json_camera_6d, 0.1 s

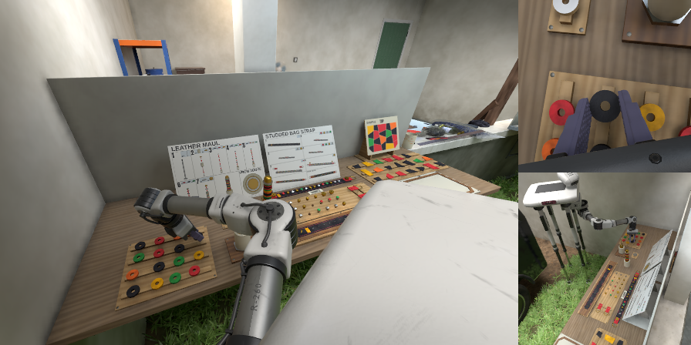R -219 219 723, 36 61 71, 65 38 -66, 31. Base. Head -51 30. Camera 1393, 0 -87 -50
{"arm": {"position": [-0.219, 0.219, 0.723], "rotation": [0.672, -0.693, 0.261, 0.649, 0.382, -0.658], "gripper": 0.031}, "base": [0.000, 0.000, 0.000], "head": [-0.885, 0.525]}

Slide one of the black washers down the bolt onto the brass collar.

{"arm": {"position": [-0.192, 0.184, 0.699], "rotation": [0.673, -0.692, 0.261, 0.647, 0.381, -0.660], "gripper": 0.026}, "base": [0.000, 0.000, 0.000], "head": [-0.885, 0.525]}
